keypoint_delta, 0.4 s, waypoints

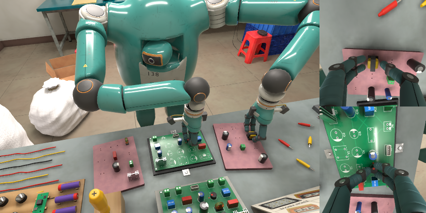R 87 556 431, -1 100 4, -16 -4 99, 5, tips 0 -12 145, 12 10 146, -12 11 146. L 325 558 453, 0 100 0, 0 0 -100, 32, tips 0 25 145, 12 -24 147, -12 -24 147. Base. Camera 594, -3 67 74, 100 4 0

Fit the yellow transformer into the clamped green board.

R500502500499500505501500495t500515493i500488495m500489495 L500499500499500505501500496t500500500i500500500m500500500 B500500500
